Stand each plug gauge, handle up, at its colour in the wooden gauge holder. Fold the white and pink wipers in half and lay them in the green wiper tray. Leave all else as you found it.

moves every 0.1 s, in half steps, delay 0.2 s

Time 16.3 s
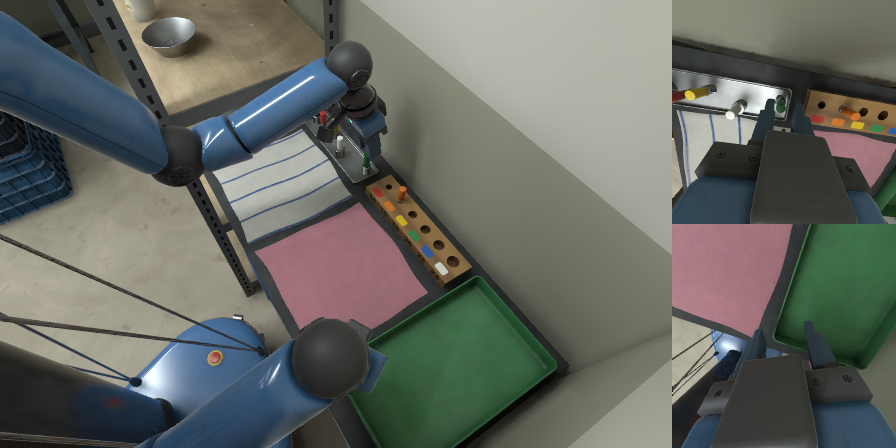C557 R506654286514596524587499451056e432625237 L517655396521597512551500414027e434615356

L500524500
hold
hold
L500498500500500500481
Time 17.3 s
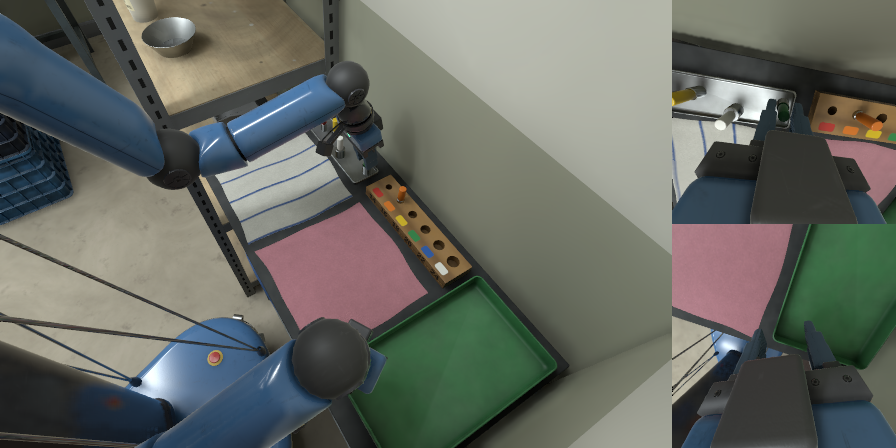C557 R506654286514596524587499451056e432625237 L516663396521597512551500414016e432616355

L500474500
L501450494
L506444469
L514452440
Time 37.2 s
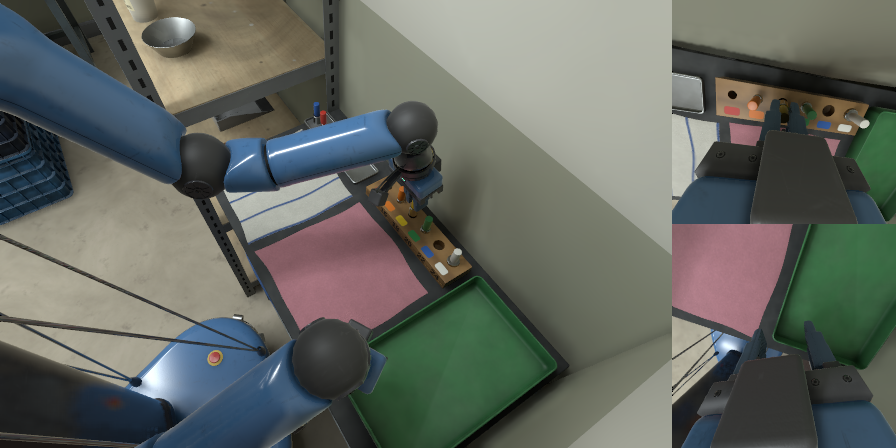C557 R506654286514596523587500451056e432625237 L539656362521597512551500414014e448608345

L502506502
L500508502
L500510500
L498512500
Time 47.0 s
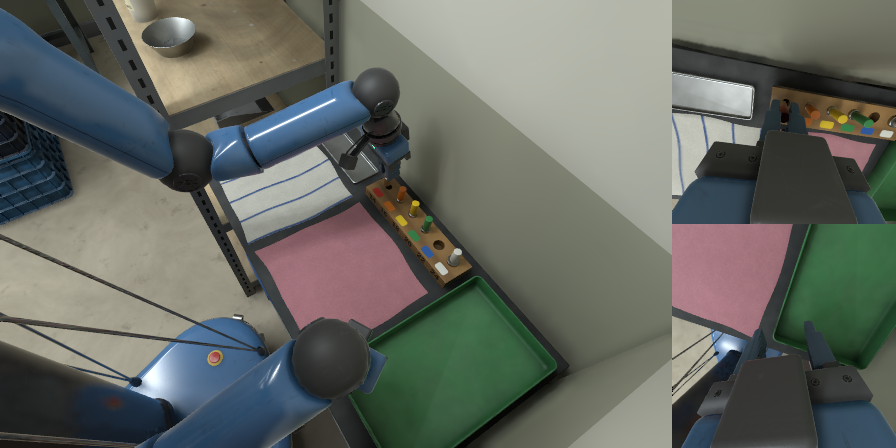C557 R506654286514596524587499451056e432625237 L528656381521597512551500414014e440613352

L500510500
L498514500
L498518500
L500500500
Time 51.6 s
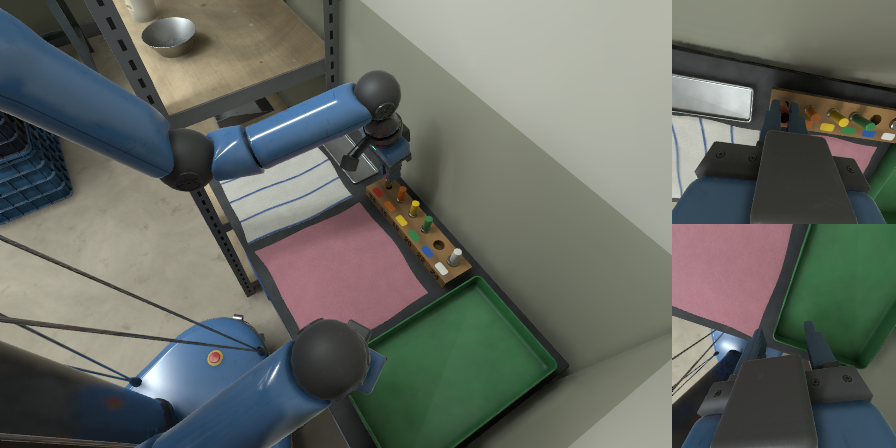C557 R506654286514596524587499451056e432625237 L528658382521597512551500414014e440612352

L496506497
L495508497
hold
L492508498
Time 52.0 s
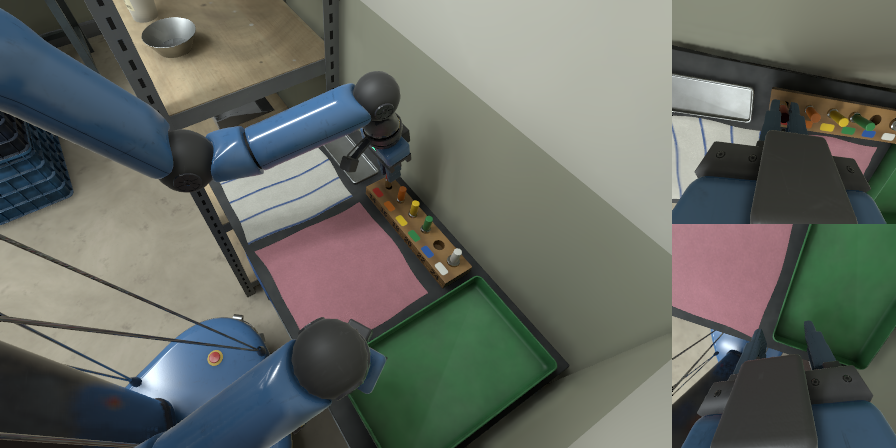C557 R506654286514596524587499451056e432625237 L528658381521597513551500414014e440613352

hold
L495508503
hold
L499506506
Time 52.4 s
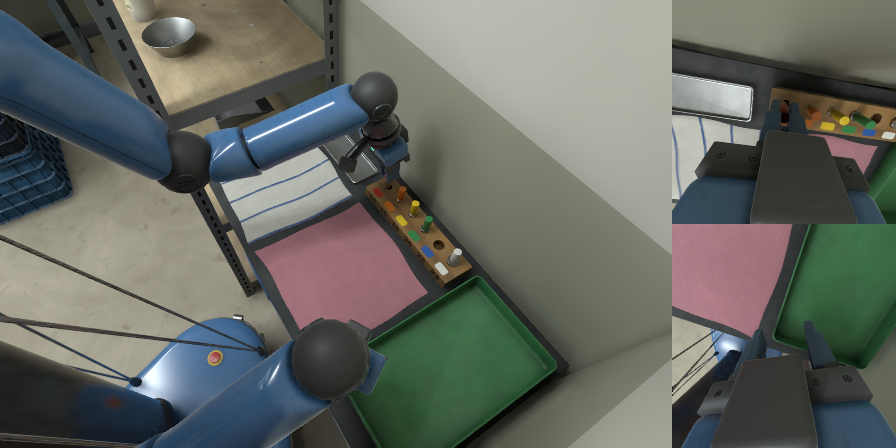C557 R506654286514596524587499451056e432625237 L527658381522597513551500414014e439613352

L501508506
L500508508
L503508507
L504506503
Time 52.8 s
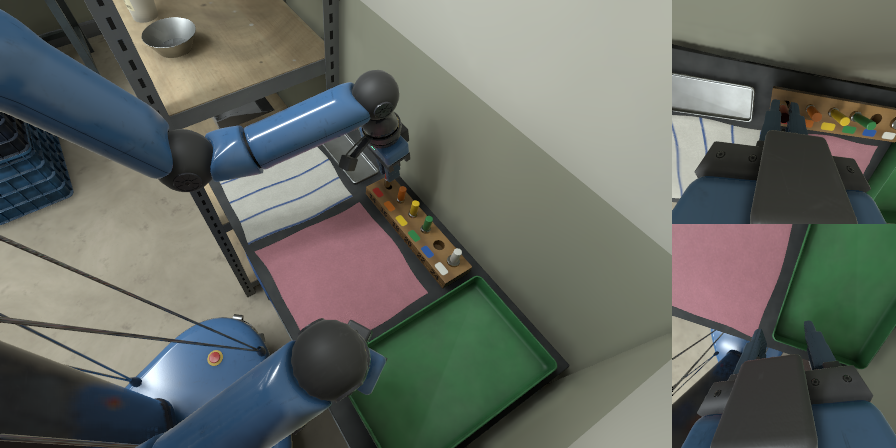C557 R506654286514596524587499451056e432625237 L527658382521597512551499414014e439613352

L506508501
L506508499
L503508495
L502508492
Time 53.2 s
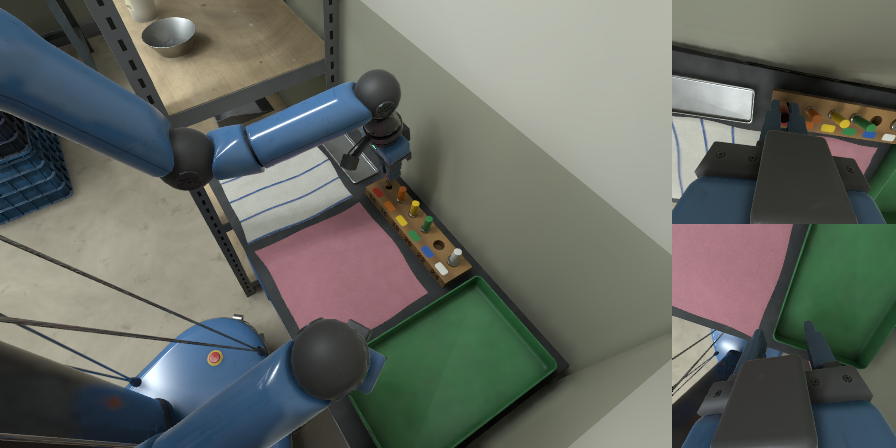C557 R506654286514596524587499451056e432625237 L528658382521597512551500414014e440612352

L500508492
L497506493
L495508493
hold
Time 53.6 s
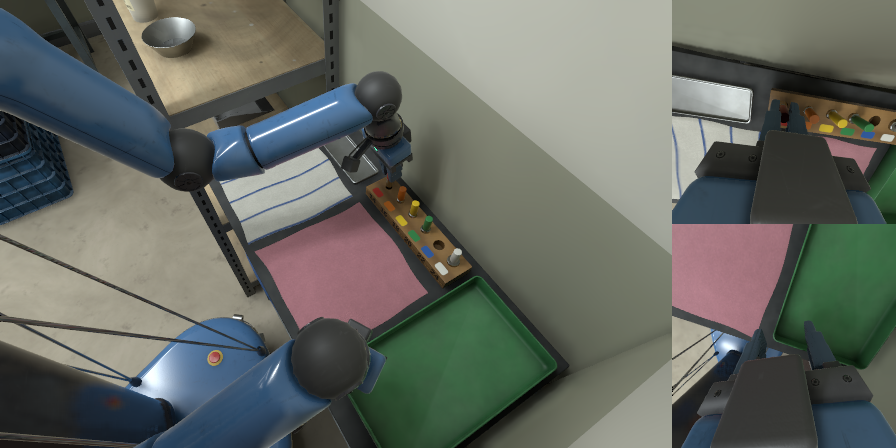C557 R506654286514596524587499451056e432625237 L528658381521597513551500414014e440612352

L493508495
L492508498
L492508500
L496506501
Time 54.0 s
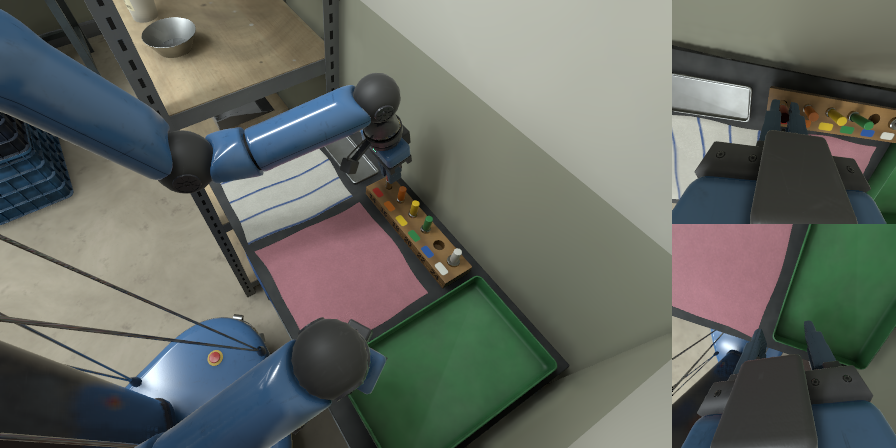C557 R506654286514596524587499451056e432625237 L528658380522597513551500414014e439613351

L498506500
L498508500
hold
L498506500
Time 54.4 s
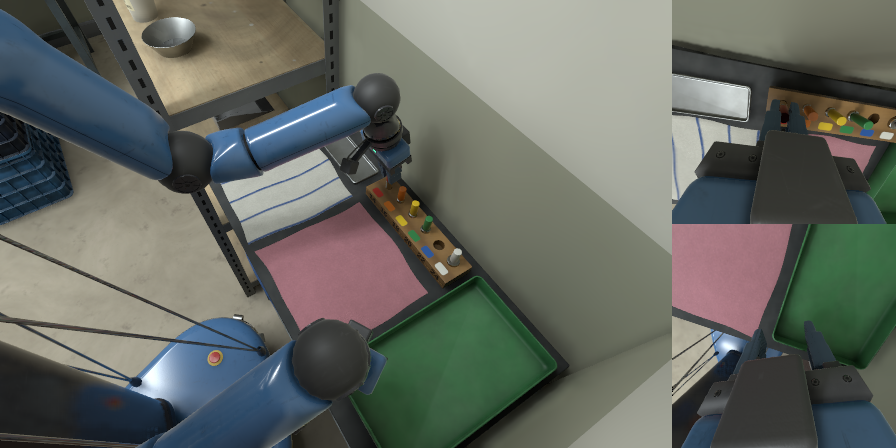C557 R506654286514596524587500451056e432625237 L528658380522597512551500414014e439613351

L498504500
L498504500500500500500
L498504500
L500506500500500500500
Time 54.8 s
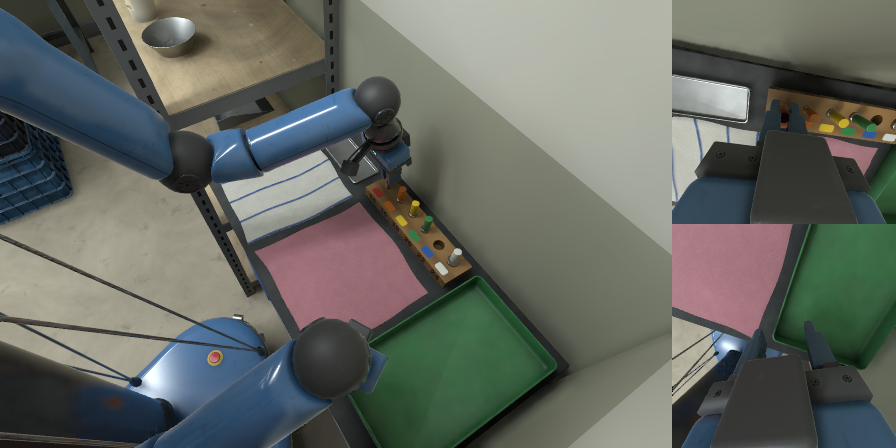C557 R506654286514596524587500451056e432625237 L528659380521597512551500414014e439613351

L500508500500500500500
L500508500
L500508500
L500508500
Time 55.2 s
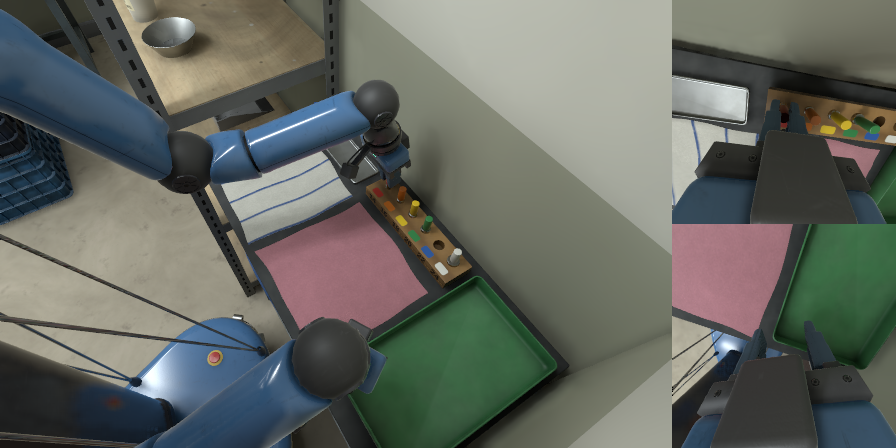C557 R506654286514596524587499451056e432625237 L528661380522597512551499414014e439613351

L500508500
L500510500
hold
L500512500
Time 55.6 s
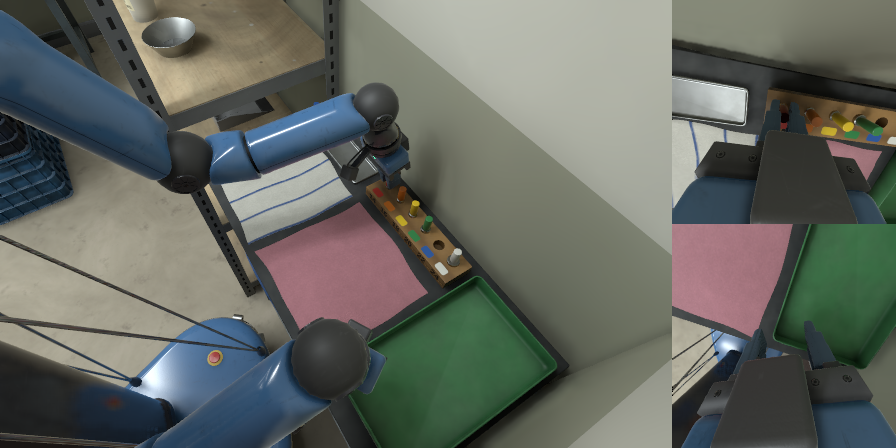C557 R506654286514596524587499451056e432625237 L528662380522597512551499414014e439613351

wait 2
L500510500500500502500
L498510502
L502502500500500500500
hold
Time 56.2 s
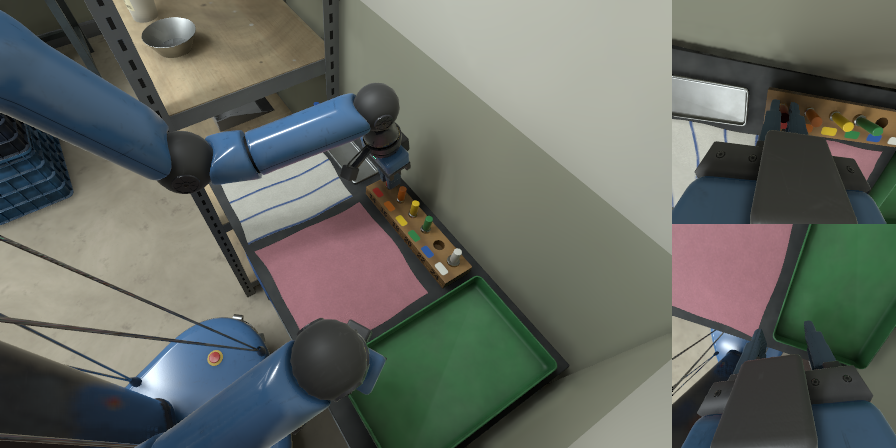C557 R506654286514596524587499451056e432625237 L528662380521597513551500414014e439613351

hold
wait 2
L500502502500500500513
hold
hold
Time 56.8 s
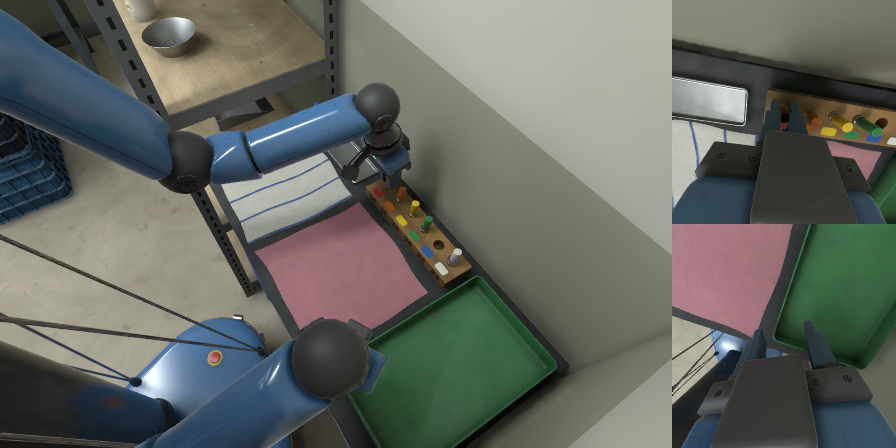C557 R506654286514596524587499451056e432625237 L528662380521597513551500414014e439613351

hold
hold
hold
L500494498
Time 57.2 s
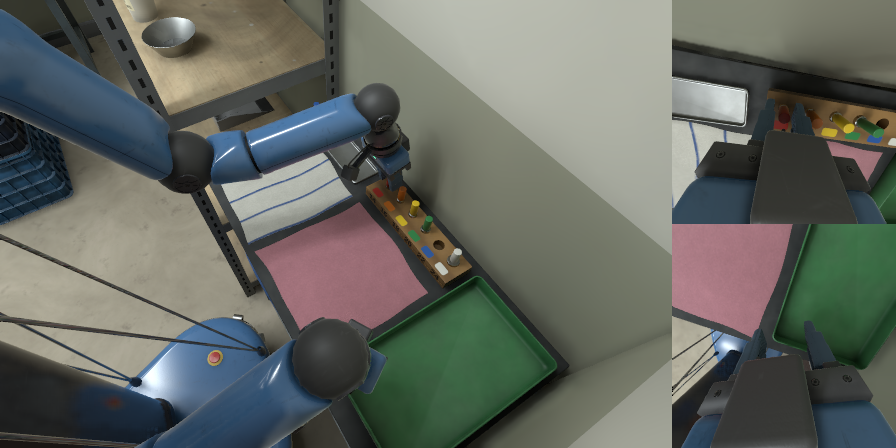C557 R506654286514596523587500451056e432625237 L528663381521597513551500414027e439613351

L500470498
L500448502500498500500
L489450516500488500500
L480462531502478498500
L471480541502470498500
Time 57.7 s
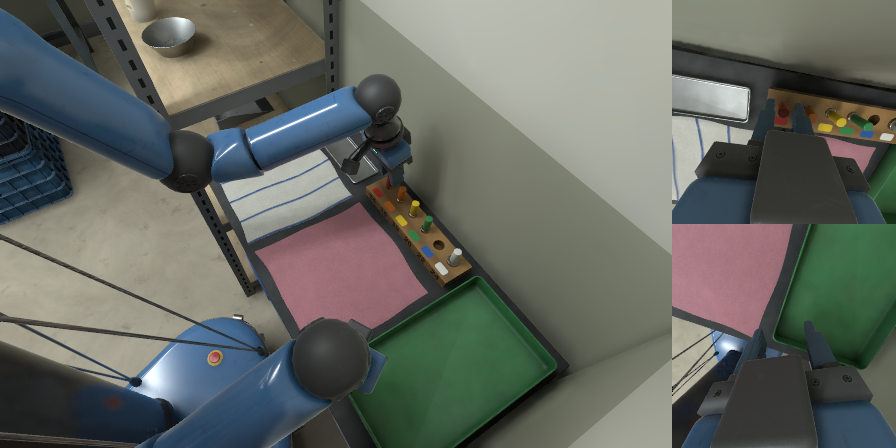C557 R506654286514596524587500451056e432625237 L528657381521597513552500414027e440613351

L468492547502466500500
L468496549504464501500
L466496548504464501500
L466496548504464499500
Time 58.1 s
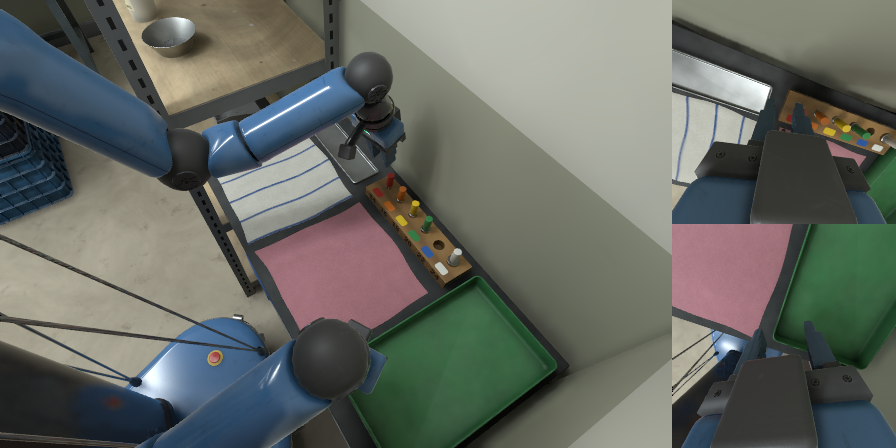C557 R506654286514596524587500451056e432625237 L523651389519596518568500427027e438613353

L466496546504464499500
L466498548504462501500
L466498548504462501500
L466500548504464499500
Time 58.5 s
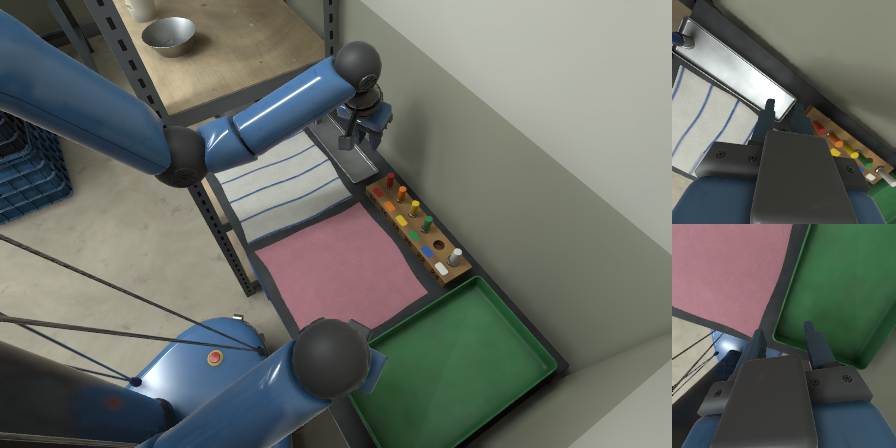C557 R506654286514596524587500451056e432625237 L515650400513596526586502449027e436614355

L466500546502464498500
L466500546502464498500
L466502546504464499500
L464504546504464501500
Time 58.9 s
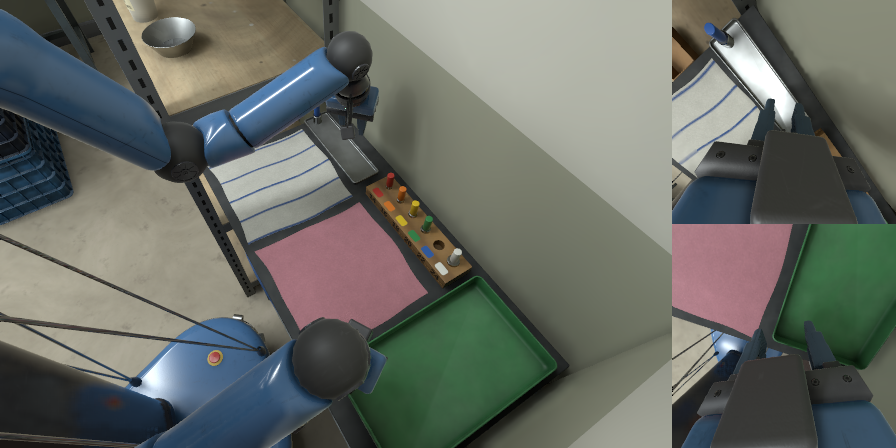C557 R506654286514596524587500451056e432625237 L508650410506595530597502475027e435614358

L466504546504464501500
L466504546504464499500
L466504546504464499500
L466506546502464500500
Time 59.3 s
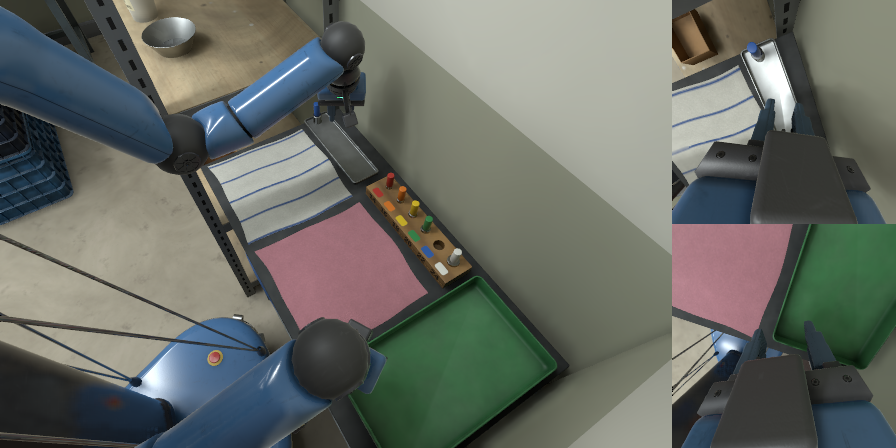C557 R506654286514596524587500451056e432625237 L500651420497594533600502503027e435613362

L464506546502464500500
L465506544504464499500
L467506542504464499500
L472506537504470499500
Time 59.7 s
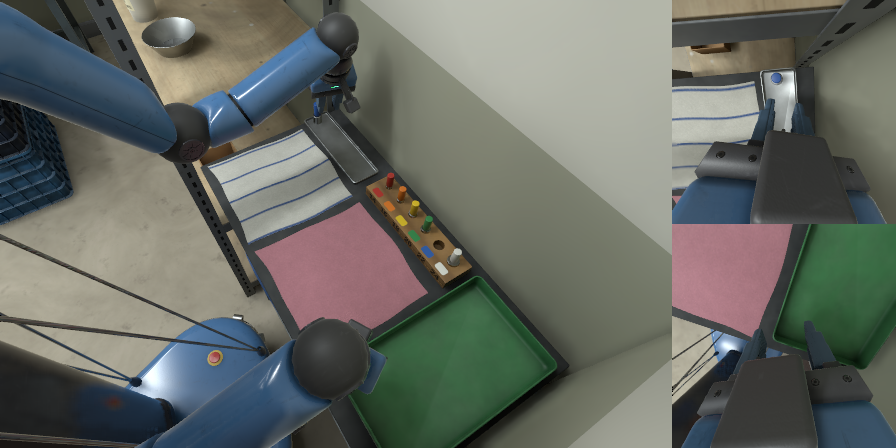C557 R506654286514596524587500451056e432625237 L493653431488594533595502530027e435611366

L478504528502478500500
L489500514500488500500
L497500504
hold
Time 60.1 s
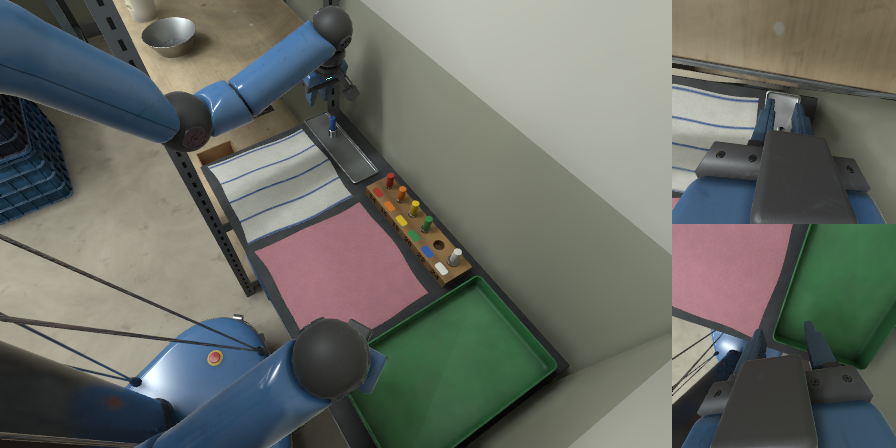C557 R506654286514596524587499451056e432625237 L486654439481593532586500551027e436609371

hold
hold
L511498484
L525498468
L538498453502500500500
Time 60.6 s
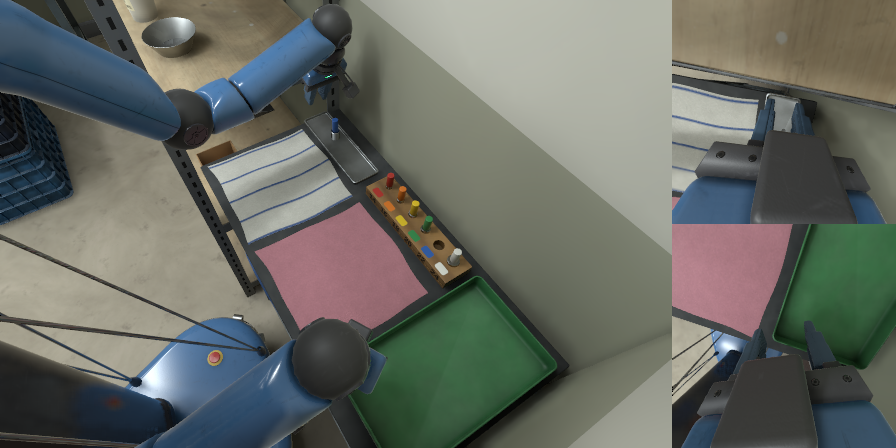C557 R506654286514596524587500451056e432625237 L486654439481593531585500553027e436609371

L544500444
L541500447
L530498461
L516498481
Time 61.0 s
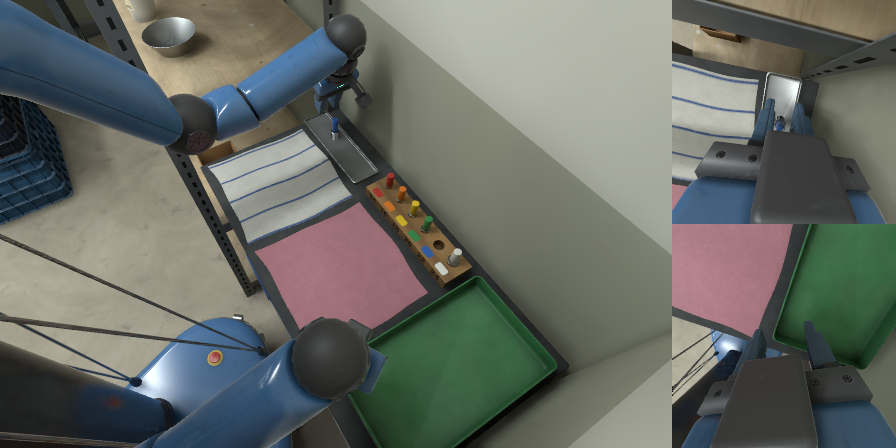C557 R506654286514596523587499451056e432625237 L494654430480593532585500553027e439609367

hold
L500500500
hold
hold
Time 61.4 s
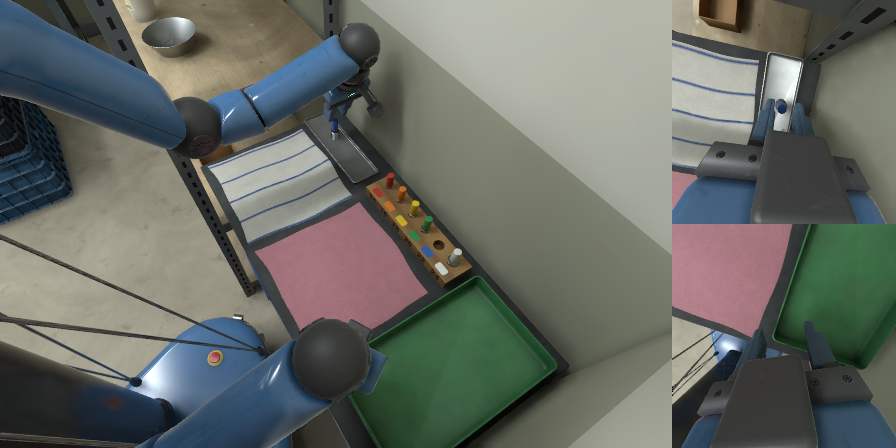C557 R506654286514596524587500451056e432625237 L498654425480593532585500553027e441608365

L500518498
L500538498
L500544498
L500538500
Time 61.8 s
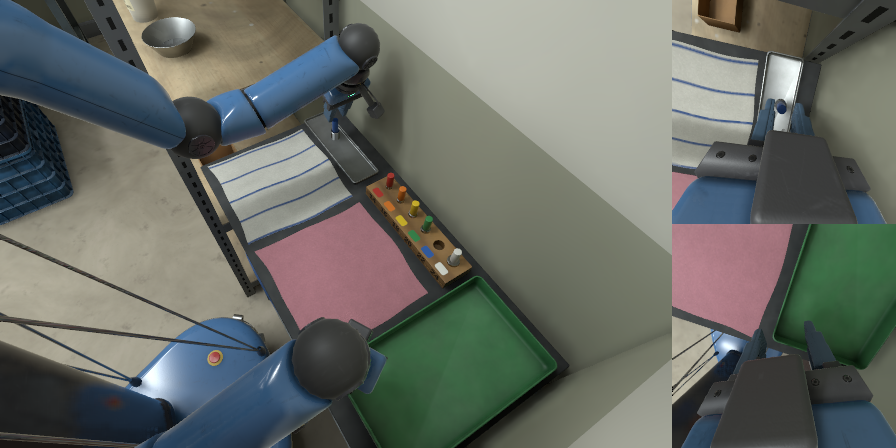C557 R506654286514596524587500451056e432625237 L498655425481593532585500553027e441608365

L500522500
hold
hold
L498498500500500500481
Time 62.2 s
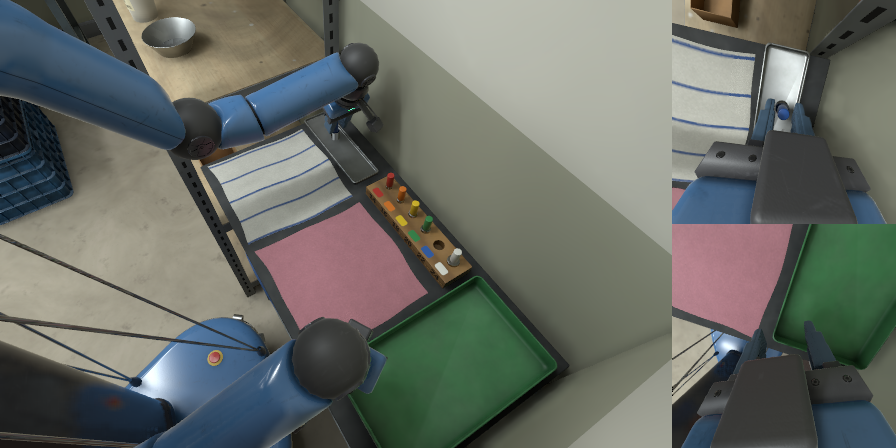C557 R506654286514596523587499451056e432625237 L498663424480593532585500553027e441609365

hold
L500500500
hold
hold
hold
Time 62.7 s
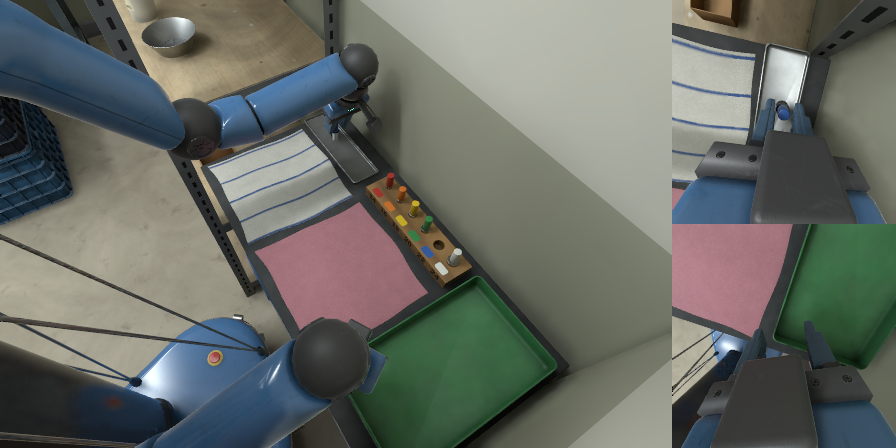C557 R506654286514596523587499451056e432625237 L498663424480593532585500553019e440609365

L500494500
L500470500
L500442500
L504418491
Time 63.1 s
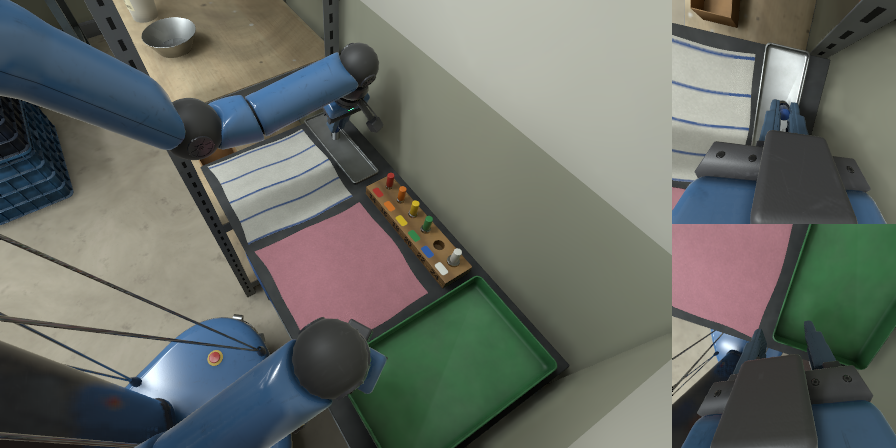C557 R506654286514596523587500451056e432625237 L498662424480593532585500553014e440609365

L510410482500502500500
L520438469500516500500
L531476457500530502500
L537498446500536502500
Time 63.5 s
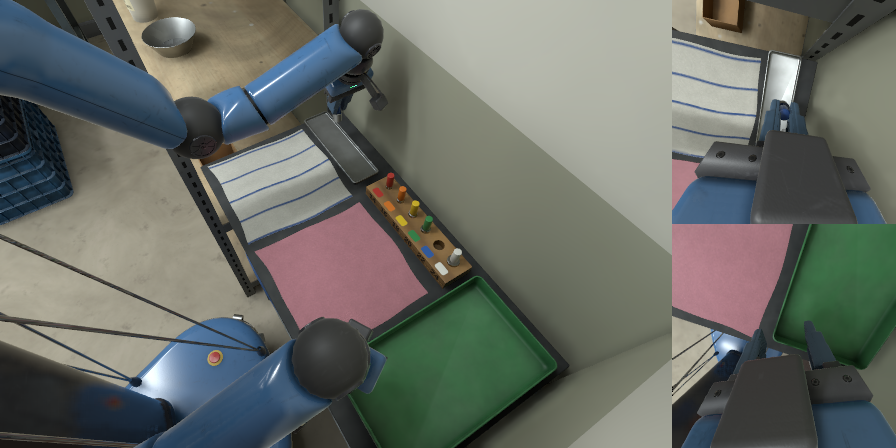C557 R506654286514596523587499451056e432625237 L500645422482593533586499550014e442608365

L543500439500538500500
L542500435500538500500
L542500433500538500500
L544498433500536500500
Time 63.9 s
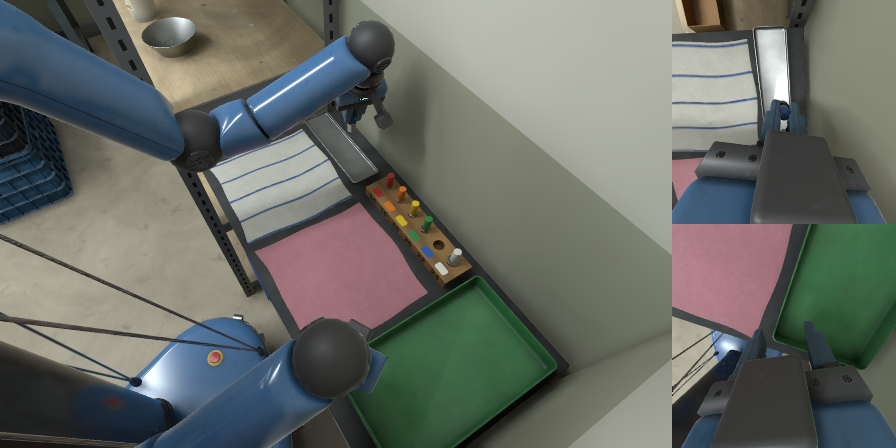C557 R506654286514596523587500451056e432625237 L508644410490593537597500525014e442609359

L544498433498536500500
L544500435498538500500
L544500435500538500500
L542500433500536500500
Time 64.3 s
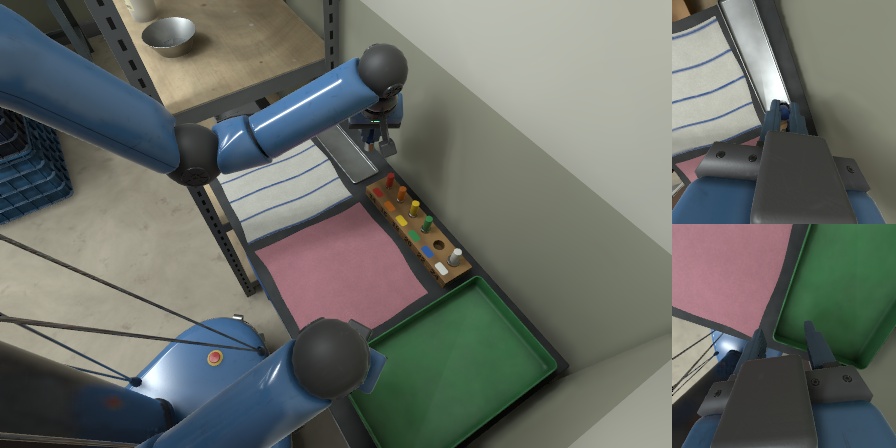C557 R506654286514596523587499451056e432625237 L518644395501593537600500497014e443611353

L542498433500536500500
L544498433500538500500
L544498433498538498500
L542498433498536498500
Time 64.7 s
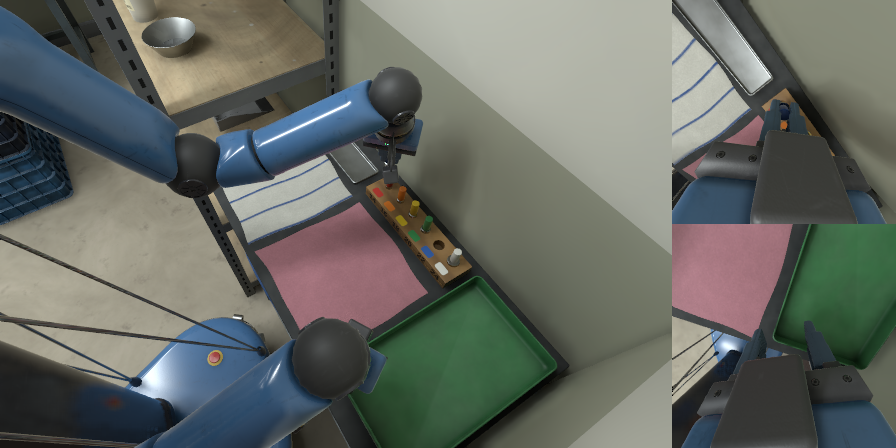C557 R506654286514596523587499451056e432625237 L527644380511593536595501469014e444610347

L542498433500536500500
L542498433500538500500
L542500433500538500500
L542500433500536500500
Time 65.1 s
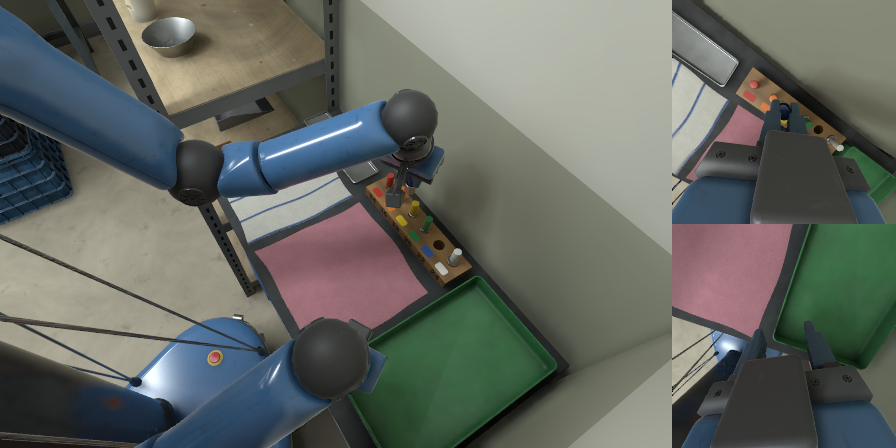C557 R506654286514596523587499451056e432625237 L537644365521593531582500443014e447609343

L542498433500536500500
L536500442498536500500
L527504455498534500500
L519524467500522500500
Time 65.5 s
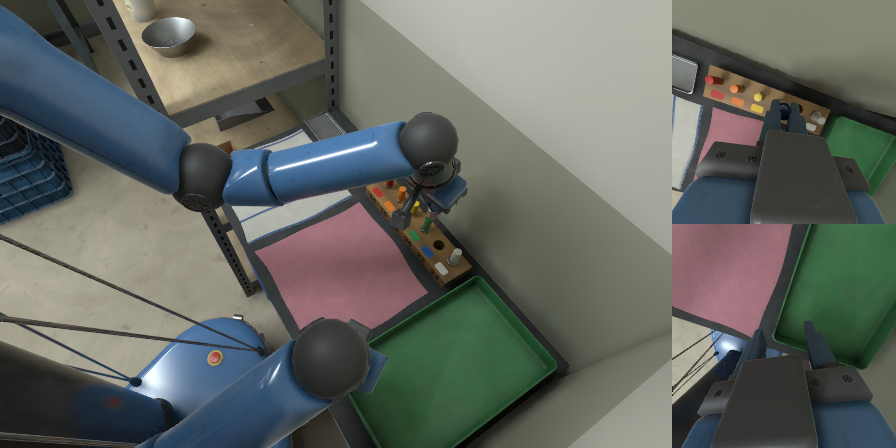C557 R506654286514596523587499451056e432625237 L546644351529593524563501422014e451606338

L513544476
L509550487
L503546496
L498528500
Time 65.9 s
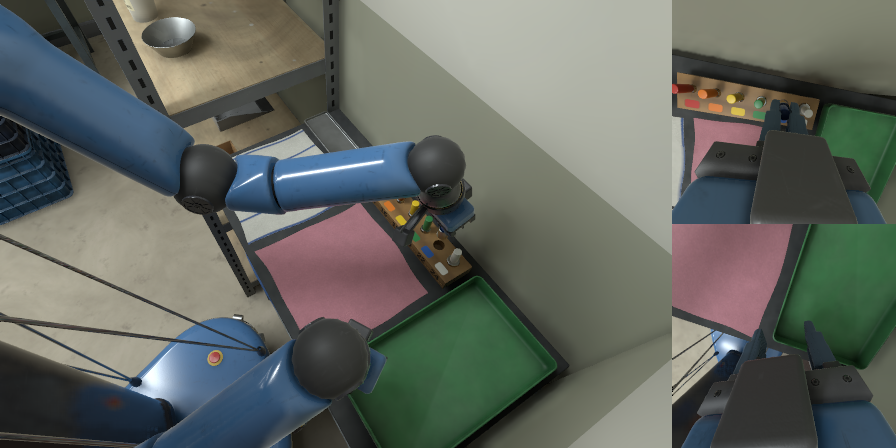C557 R506654286514596523587499451056e432625237 L550651344531593520552501415014e453605336

L498508500
hold
hold
hold
hold
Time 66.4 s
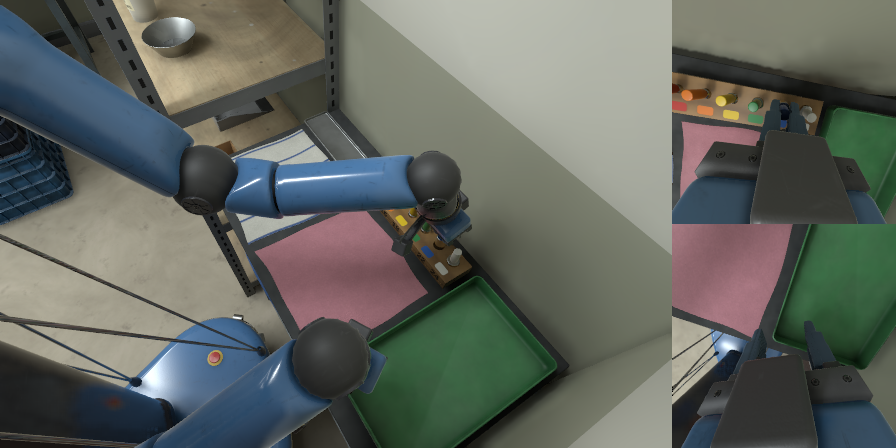C557 R506654286514596523587499451056e432625237 L551656344531593520553500415014e452605336

hold
L498500500
L496504497
L497506495
L496508497
L498510500
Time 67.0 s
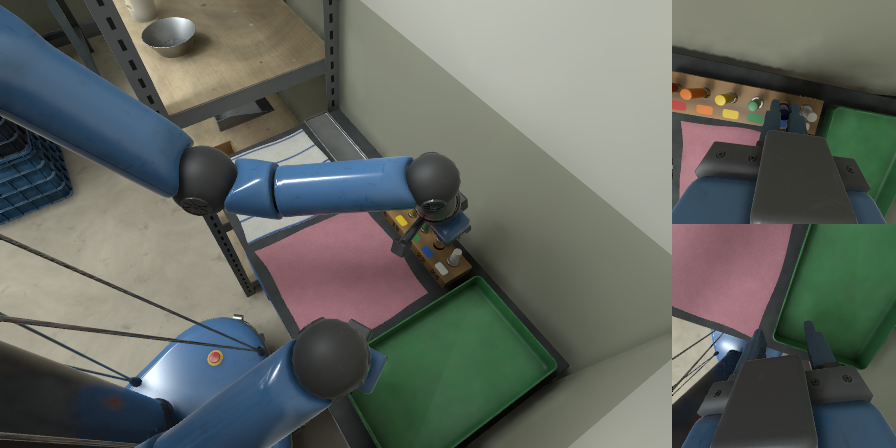C557 R506654286514596524587500451056e432625237 L550657343531593520553500415014e452605336

L500512500
L500510500
L500508500
L498510500
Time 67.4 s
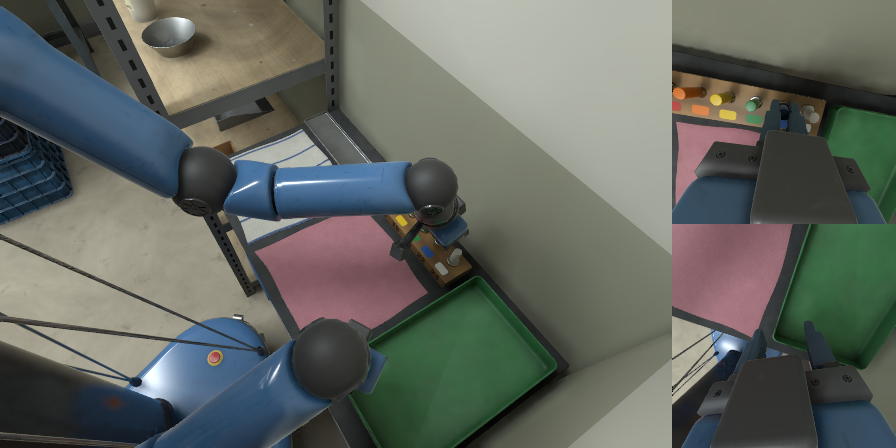C557 R506654286514596524587500451056e432625237 L550660343531593520553501415014e452606336

L498510500
L500508500
L500504500
hold
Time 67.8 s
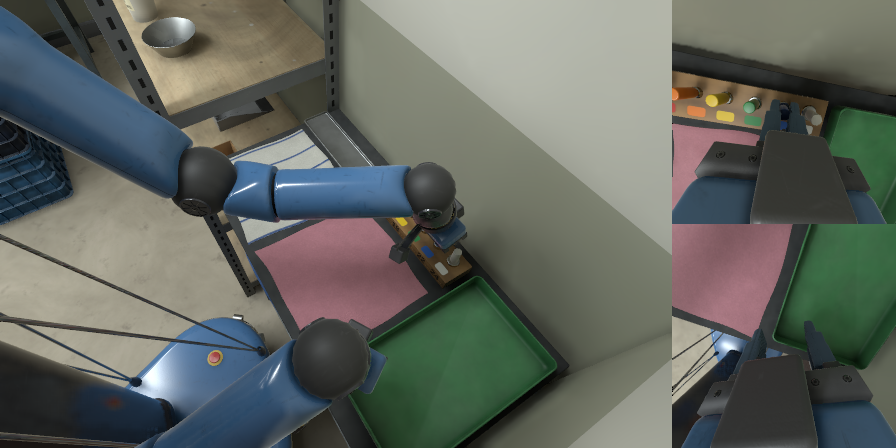C557 R506654286514596524587500451056e432625237 L550662343532593520553500415014e452606336

hold
L498500500500500500513
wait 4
L500498500
R497500504500498500500 L500490500
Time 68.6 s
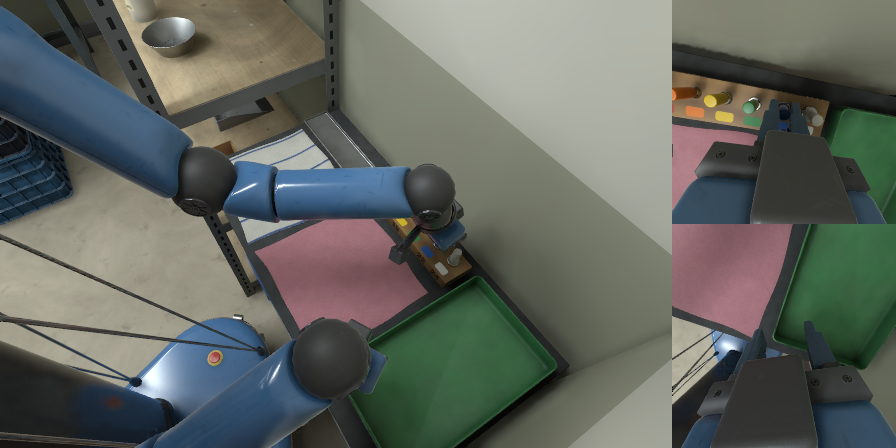C557 R506654286514596524587500451056e432625237 L550662343531593520553500415025e452606336

R493500515500494500500 L500468500
R487500526500490500500 L493450505498496500529
R480498539498484500500 L474452519498488500500
R474498550498480500500 L452468535498478502500
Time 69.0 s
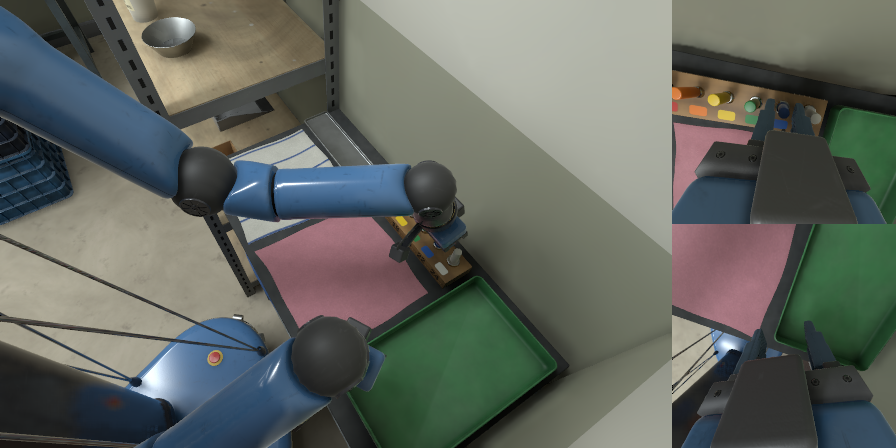C557 R505654287513596524588500452056e432625237 L550659343531593520553500415027e452606336

R470500557498478500500 L435486550496470501500
R470500559498478502500 L425498556494466501500
R470498559500478502500 L421504558494464501500
R470498559500476500500 L421502558495464503500
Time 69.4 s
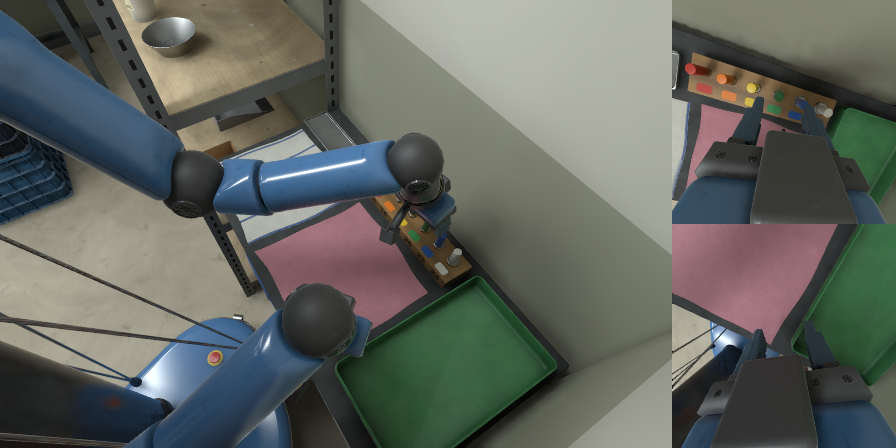C557 R500654298510597524594498465056e434625238 L541652350528593522565498424056e445610338

R472500558498476500500 L422502556495466503500
R472502558498476502500 L422504556496464501500
R474504560500476502500 L421506558496464501500
R475504562500478500500 L421506558495464503500
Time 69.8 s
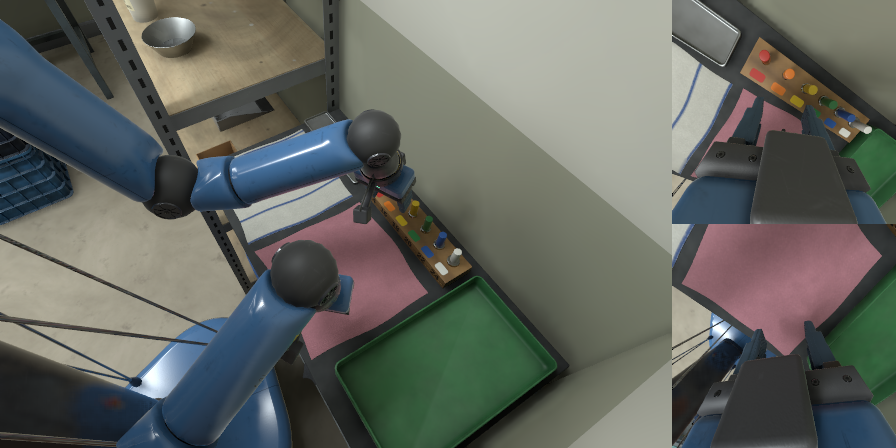C557 R493654311506597524598498482056e439625242 L523652363521595524583496444056e434617342

R477504563500478500500 L422508556493464503500
R479506563498476500500 L422508554493466503500
R481508564498476500500 L422510554495466503500
R481510564500478500500 L422512556495464503500
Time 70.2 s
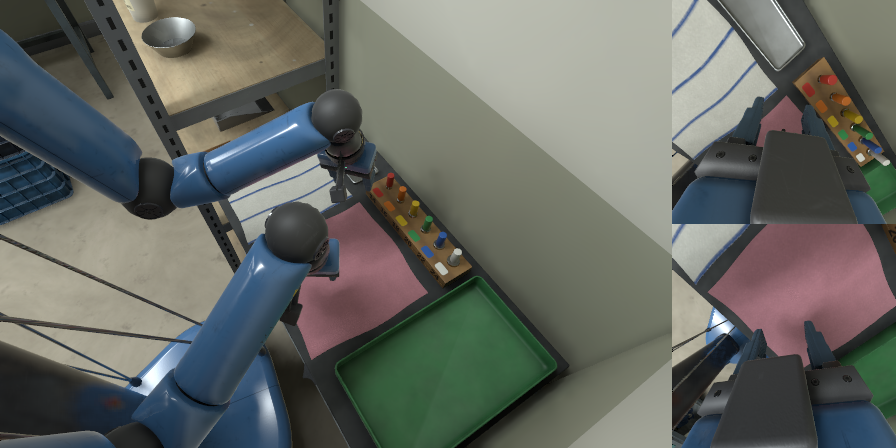C557 R488655324501597523600499500056e443624250 L506654375513596525595495469056e423621345

R483510564500478502500 L423514556496464501500
R485512566498478502500 L422514554496464501500
R487512567498476500500 L422514554495464503500
R487514565500476500500 L424516554495466503500
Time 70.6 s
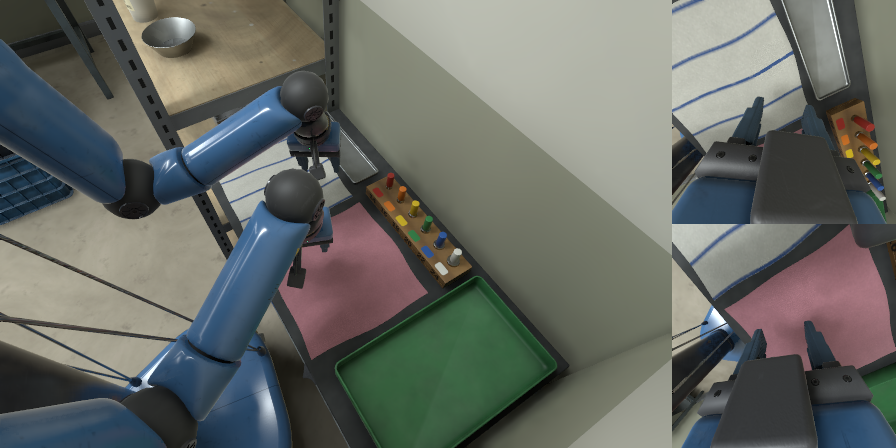C557 R484657339497598522598499517056e447622259 L489656387506597523600495495056e414623346

R489514565500478500500 L422518554496466501500
R487514563498478500500 L422518554496464501500
R488512561498480500500 L422518554493464503500
R489510555500482500500 L427516551495466503500
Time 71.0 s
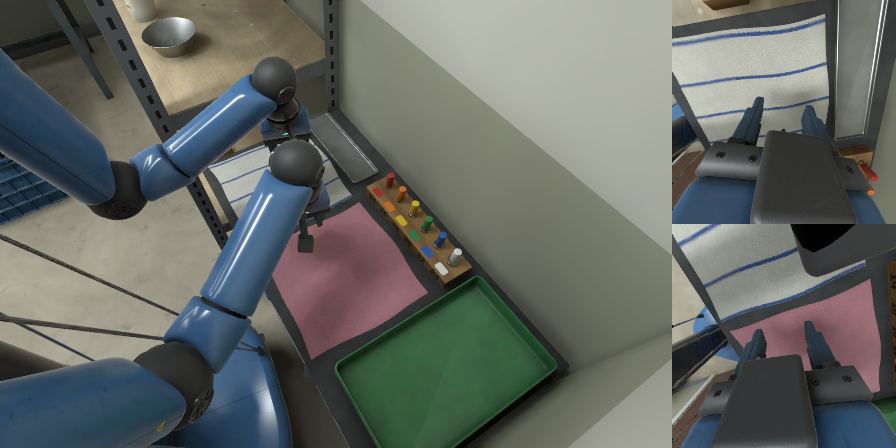C557 R481661353493598520594500535056e451618271 L471660399499598520597497522056e407624346

R493508544500486500500 L439512541498472502500
R494506529500490500500 L458508528498480502500
R497502514 L479504514
hold
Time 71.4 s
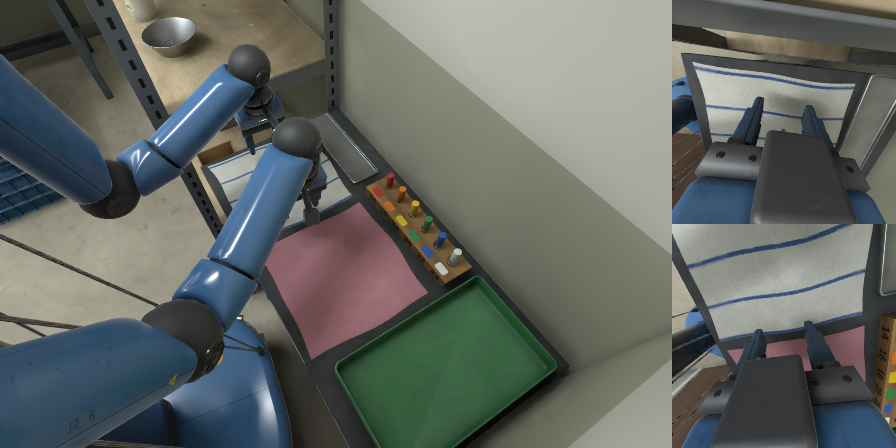C557 R479663365491598517588500547056e453612282 L456664410494599515589499546056e404625347

hold
hold
hold
R500518500500498500500 L500518500
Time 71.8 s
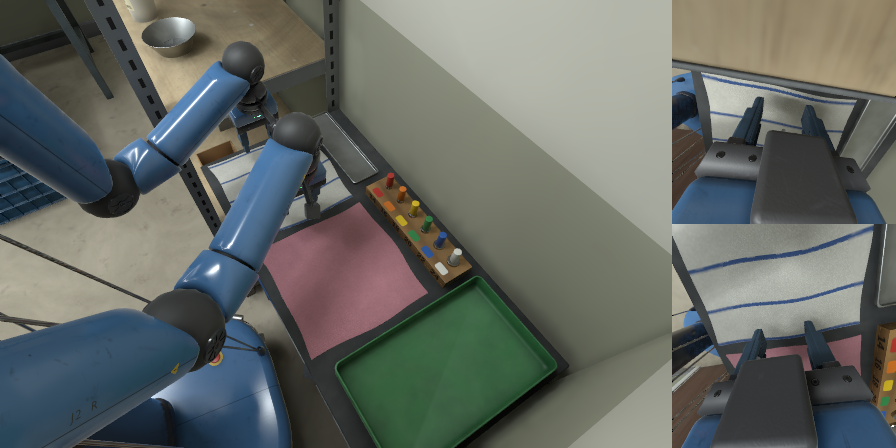C557 R479664367490598517587500549056e453611284 L453664412492599514587500549056e404625348

R500534498 L500534498498498500500
R500534498 L498534498
R500526498 L498526500
R500520500 L500520500
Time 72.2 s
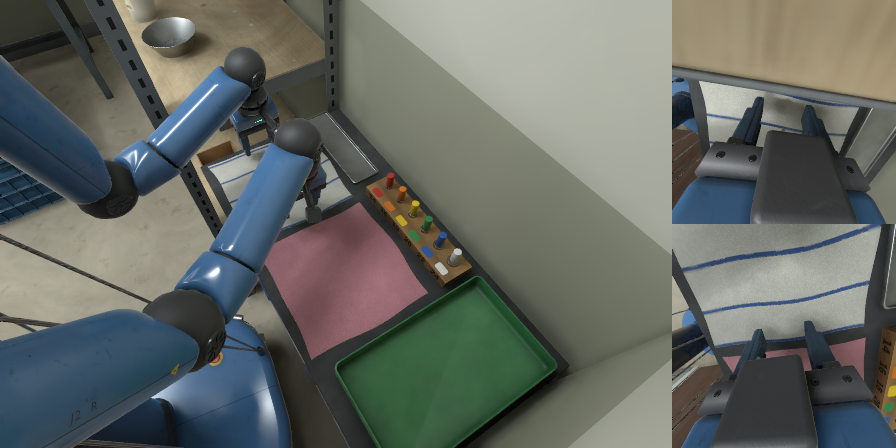C557 R479668367490598517587500550056e453611283 L453668412492599513587500550056e403625347

R500516500 L500516500
R500508500
L500508500
hold
